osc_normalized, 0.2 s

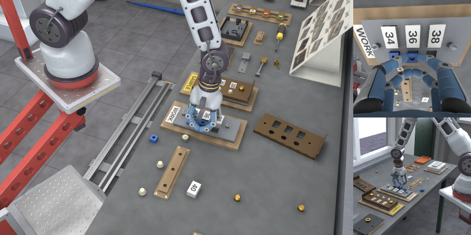R 446 -412 47, -12 -1 -99, 41 -91 -5, 17, tips 18 -15 146, 18 17 147, -18 6 143, -18 -6 143. Base. Camera -115 -864 830, 49 49 -72, 71 -70 1

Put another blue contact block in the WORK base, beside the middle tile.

[0.011, -0.003, -0.007, 0.000, 0.000, 0.000, 0.97, 0.000, 0.000, 0.000, 0.000, 0.000, 0.000, 0.000, 0.000, 0.000, 0.000, 0.000, 0.000, 0.000, 0.000, 0.000]
